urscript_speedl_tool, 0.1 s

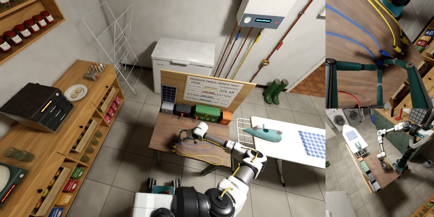R 161 1169 449, -43 90 6, -89 -44 13, 26, tips 0 -13 167, 19 12 200, -19 12 199. Base. Camera 2000, 0 83 56, 100 0 0

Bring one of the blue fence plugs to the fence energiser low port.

speedl(in_tool([0.002, -0.017, 0.031, 0.00, 0.00, 0.00]), a=5)
rq_move(218)
set_thumb([0.000, 0.000, 0.000])
set_index([0.000, 0.000, 0.000])
set_middle([0.000, 0.000, 0.000])
set_base([0.000, 0.000, 0.00])
